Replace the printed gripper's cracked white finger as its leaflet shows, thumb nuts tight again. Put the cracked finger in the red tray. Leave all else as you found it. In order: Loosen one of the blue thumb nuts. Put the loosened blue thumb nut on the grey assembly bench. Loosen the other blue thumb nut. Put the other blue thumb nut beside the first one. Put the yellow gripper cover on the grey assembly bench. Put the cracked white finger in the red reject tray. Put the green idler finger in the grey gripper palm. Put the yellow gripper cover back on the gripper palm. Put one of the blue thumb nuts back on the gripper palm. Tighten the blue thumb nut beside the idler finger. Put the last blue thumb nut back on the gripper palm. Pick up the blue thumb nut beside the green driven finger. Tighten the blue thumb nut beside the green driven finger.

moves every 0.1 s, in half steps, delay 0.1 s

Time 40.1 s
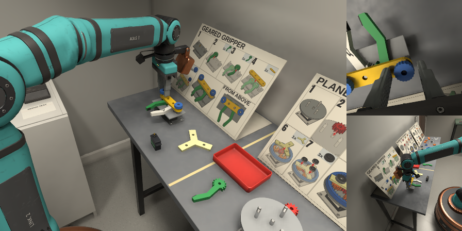C539 R496623441500600500462500592040

R498498499500646500500
R498498499500646500500
R500498500500646500500
R499498497500646500500
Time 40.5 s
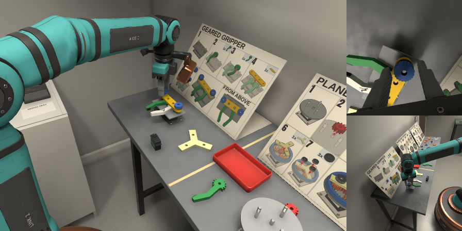C539 R496623442500600500551500586040

R499498497500646500500
R499498497499646502500
R498498499499646502500
R500498500500630500500
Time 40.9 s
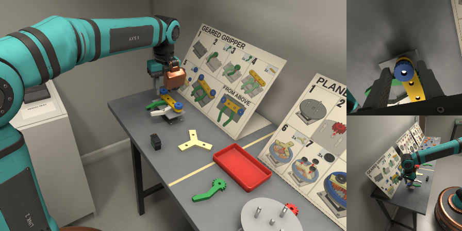C539 R496623441500600500598500521040

R499498497500588500500
R499496497
hold
hold
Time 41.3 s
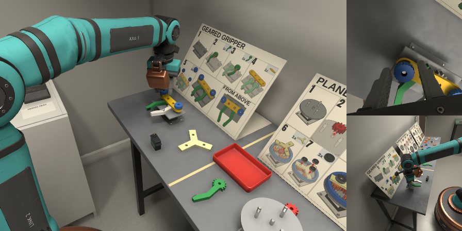C539 R496623441500600500597500474040

hold
R499498497500500500484
hold
hold
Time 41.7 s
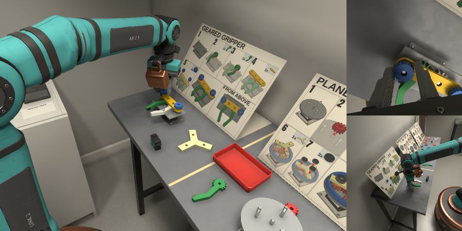C539 R496623441500600500596500473029

hold
R499498497500496500500
R499498497500462500494
R501498498500418500500
R501498498500380500500
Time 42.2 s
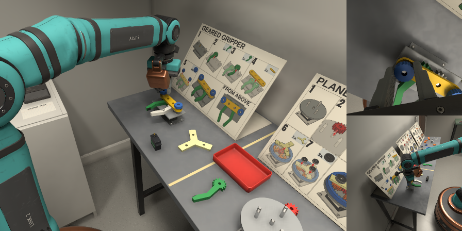C539 R496623441500600500598500482029

R501498498500362500500
R501498498500356500500
R501498498500354500500
R501498498500354500500
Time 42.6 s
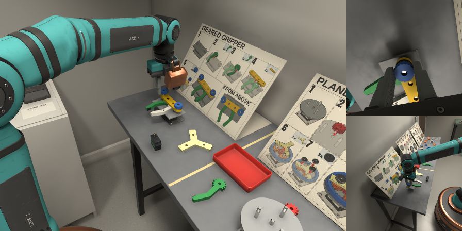C539 R496623441500600500584500554028

R501498498500354500500
R501498498500354500500
R501498498500354500500
R501498498500354500500
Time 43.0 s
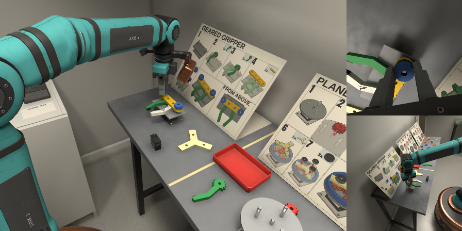C539 R496623441500600500518500598028

R501498498500354500500
R501498498500352500500
R501498498500352500500
R501498498500352500500
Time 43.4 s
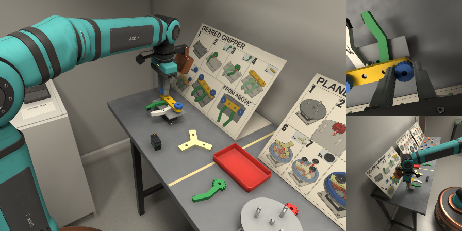C539 R496623441500600500432500573028

R500498500500354500500
R500498500500354500500
R500498500500354500500
R500498500500354500500
